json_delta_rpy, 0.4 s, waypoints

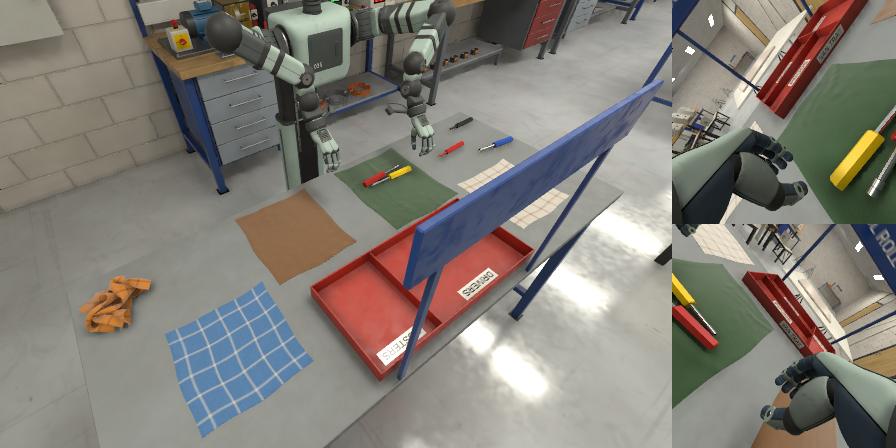R 441 -209 121, 0 0 -100, 100 -2 0, 28, tips 13 19 104, 18 60 105, 3 60 105, -11 60 102. L 526 104 94, 0 0 -100, -99 10 0, 28, tips 13 -19 104, 18 -60 106, 4 -59 105, -11 -60 102. Base. Camera 1177 -713 770, -57 40 -72, 59 81 -1

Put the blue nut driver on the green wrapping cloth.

{"right": {"position": {"x": 0.0, "y": 1.4, "z": 0.2}, "rotation": {"roll": -0.1, "pitch": 0.0, "yaw": 0.0}, "thumb": {"thumb_x": -0.1, "thumb_y": 0.1, "thumb_z": 0.0}, "index": {"index_x": 0.1, "index_y": 0.5, "index_z": 0.0}, "middle": {"middle_x": 0.1, "middle_y": 0.1, "middle_z": 0.0}, "ring": {"ring_x": 0.0, "ring_y": 0.1, "ring_z": 0.0}}, "left": {"position": {"x": 27.6, "y": 151.9, "z": 9.3}, "rotation": {"roll": 0.0, "pitch": 0.1, "yaw": -1.0}, "grip": 0.34, "thumb": {"thumb_x": -0.2, "thumb_y": -0.1, "thumb_z": 0.0}, "index": {"index_x": 0.0, "index_y": -0.8, "index_z": 0.0}, "middle": {"middle_x": 0.0, "middle_y": -0.1, "middle_z": 0.0}, "ring": {"ring_x": 0.1, "ring_y": 0.8, "ring_z": -0.1}}, "base": {"forward": 0.3, "left": 0.2, "turn_left": 0.0}}
